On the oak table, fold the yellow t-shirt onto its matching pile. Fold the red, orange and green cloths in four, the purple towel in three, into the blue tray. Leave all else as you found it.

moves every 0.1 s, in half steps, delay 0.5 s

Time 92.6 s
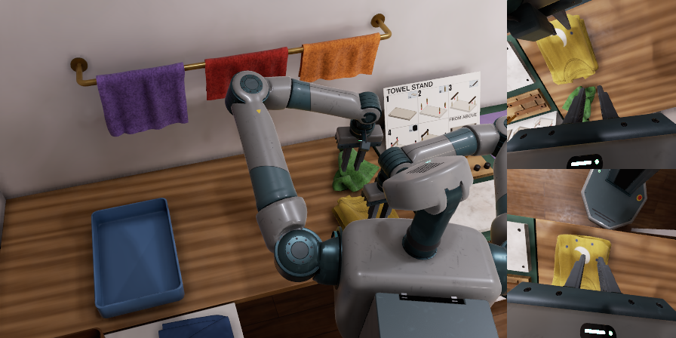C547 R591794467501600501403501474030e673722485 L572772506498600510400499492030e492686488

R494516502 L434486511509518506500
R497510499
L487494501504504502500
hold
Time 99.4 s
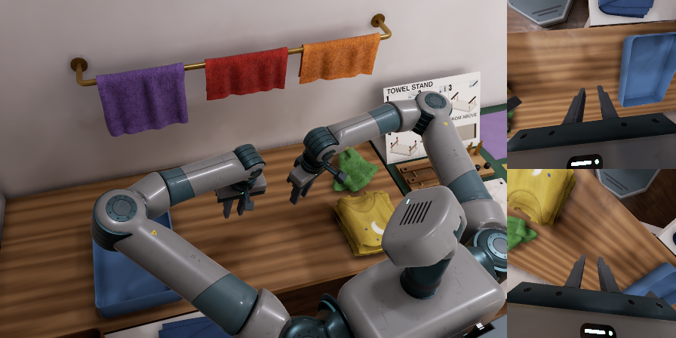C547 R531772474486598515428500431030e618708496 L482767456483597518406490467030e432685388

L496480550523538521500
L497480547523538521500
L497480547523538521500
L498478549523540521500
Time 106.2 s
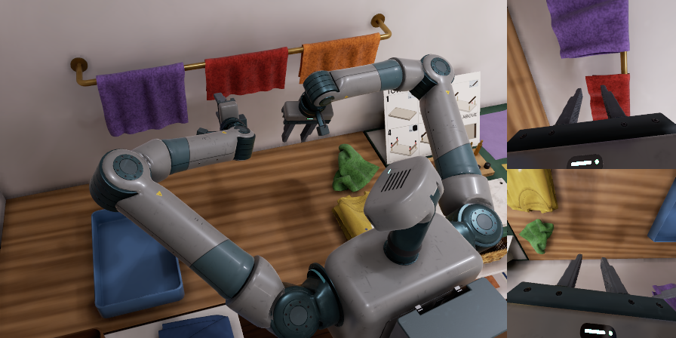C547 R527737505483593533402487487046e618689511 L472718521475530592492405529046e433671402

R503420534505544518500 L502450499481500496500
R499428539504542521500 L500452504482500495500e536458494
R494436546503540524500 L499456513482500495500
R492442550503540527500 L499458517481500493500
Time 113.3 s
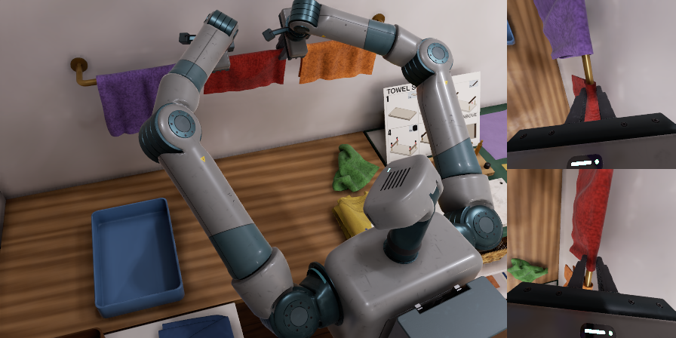C547 R518699557484578560480438576023e609672502 L467699543484578561480437575024e457657419

R503492493 L505490492
R502492492500500500497 L505490492
R502492492 L505490492500500500497
R502492492500500500497 L503492493
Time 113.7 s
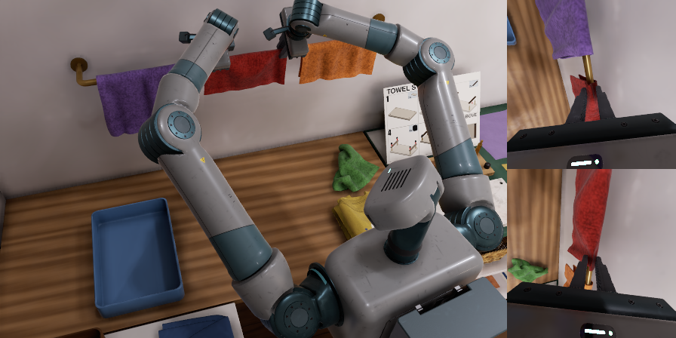C547 R519697556484578561480437575019e610671502 L467698541484578561480437575023e457656418

R503490493 L502492492500500500497
R505490492500500500497 L502492492
R505490492 L504490491500500500497
R503494493
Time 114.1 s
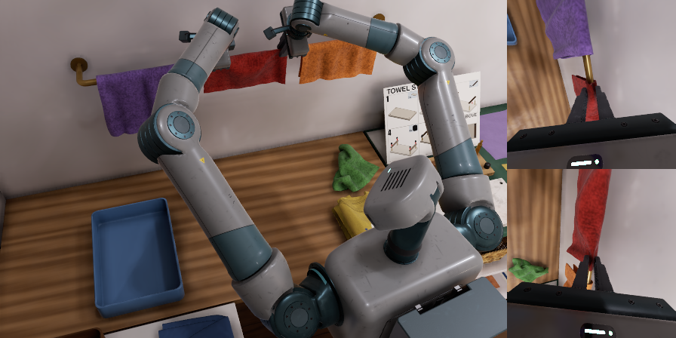C547 R519696555484578561480437575013e610671502 L467697541484578561480437575021e457656418

hold
hold
hold
hold
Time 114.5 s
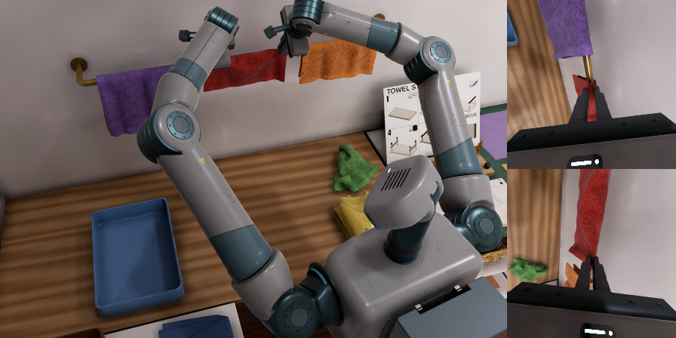C547 R519695554484578561480437575006e610670501 L468696540484578561480437575013e457655417

hold
hold
hold
hold
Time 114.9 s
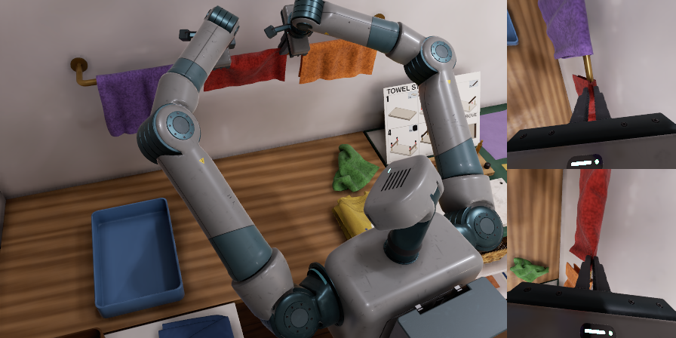C547 R519695554484578561480437575006e610670501 L468695539484578561480437575013e457655417

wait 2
R502498496502500499497 L501498497500500500496
hold
L501498497500500500497
hold
L503498498500500500497
R501498497500500500504
hold
L501498497
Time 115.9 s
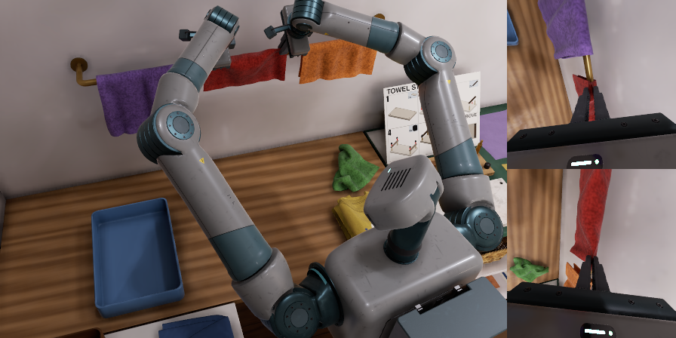C547 R519695554484578561480437575005e610670501 L468695539484578561480437575011e457655417

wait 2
R502494496 L501494494
R506472484497500499500 L506472484
R510448470496500500500 L510448470497500499500e516482492
R513430456494500499500 L512428459494500499500e520474487
R515422448494500499500 L514420451492500498500e523472488
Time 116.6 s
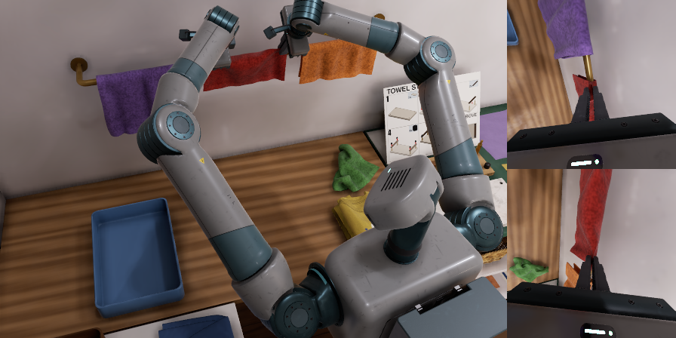C547 R519695554484578561480437575005e610670501 L468695539484578561480437575009e457655417

R518424442492500498500 L516424443491500496500e519474485
R519434436489500498500 L517434437489500498500e517474482
R521450428488500496500 L521450428488500496500e510476475
R521468421485500495500e503462472 L522466422486500497500
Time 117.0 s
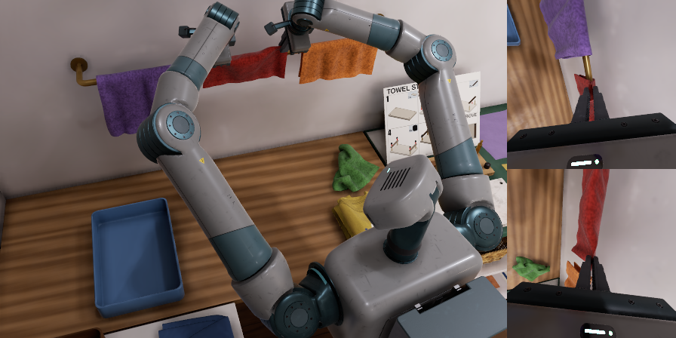C547 R520691552484579560480438576005e610668500 L468691537484578560480438576009e457654415

R523492417484500494500e513464473 L523490417483500496500
R524512418482500495500e524464475 L524512418483500496500
R522540427485500495500e529478486 L520540426485500495500
R518562439486500497500e529496501 L518560439486500497500
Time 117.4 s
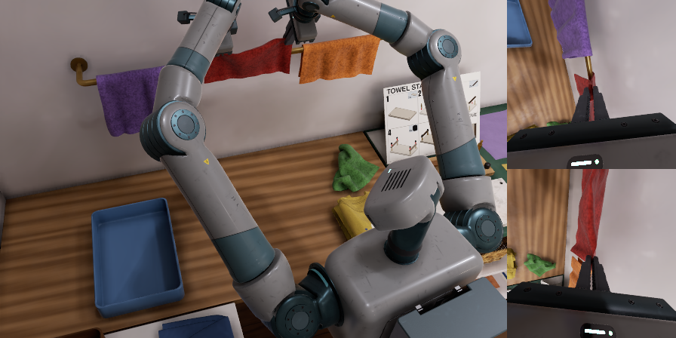C547 R522679542485581556480442579005e609661496 L471679529485582556479442579009e460648412

R516576450486500497500 L513576449489500498500
R512582459 L512582459489500498500
R510588468489500498500 L510586468491500496500
R509588473489500498500 L509588473491500496500e472524501
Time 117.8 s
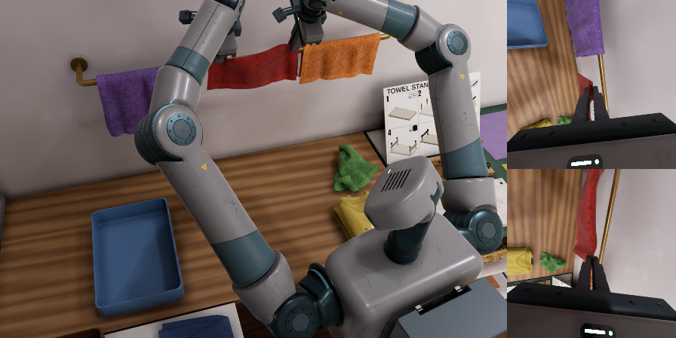C547 R525678530487586550478449583005e611655491 L474678516487586549478449583009e460645405

R509590477489500498500 L508590476491500496500e477524505
R508592479489500498500 L508590479492500498500e478524507
R508590479492500498500 L506592480492500498500e479526511
R507592481492500498500 L507592481492500498500e478526514
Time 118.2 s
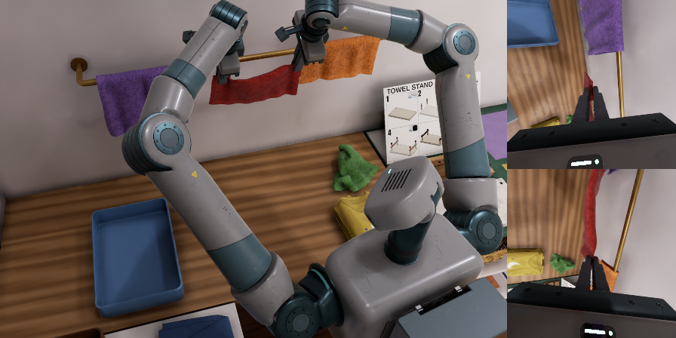C547 R527688523488588545477453585005e616655492 L476688509488589545477453586009e455646401

R506590480492500498500 L506592480491500496500e479528516
R507592481491500496500 L506590480491500496500e481528515
R507590481492500498500 L506592480492500498500e482530516
R507592481492500498500 L507590481492500498500e483530518
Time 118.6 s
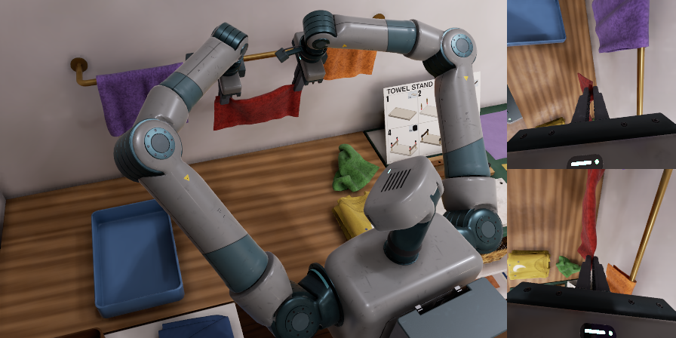C547 R528703519489591541477458588005e618661496 L477703505489591541476458588009e450649400

R505590482492500498500 L505592482e482530521
R505592485 L506590487494500499500e483532522
R504592488493500500500 L506590487494500499500e484532524
R504592488e498562530 L504592488494500499500e487534525
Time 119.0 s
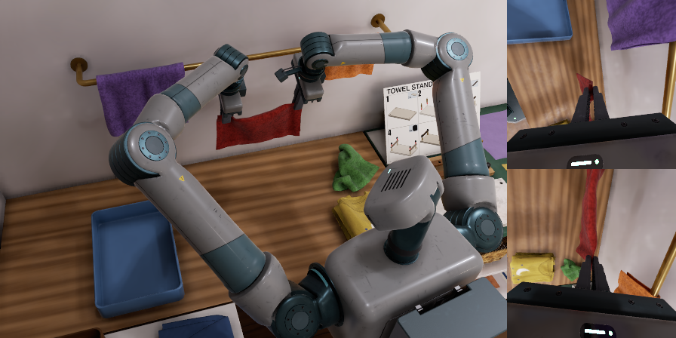C547 R529720516491593536476463590005e619667500 L478720502491593536476463590009e447653401

R504592488494498499500 L504592488494500499500e488534526
R504592488494500499500 L505592490496500498500e488536526
R504590488494500499500 L505592490496502498500e489538528
R504590488494500499500 L504590488496500498500e490538530
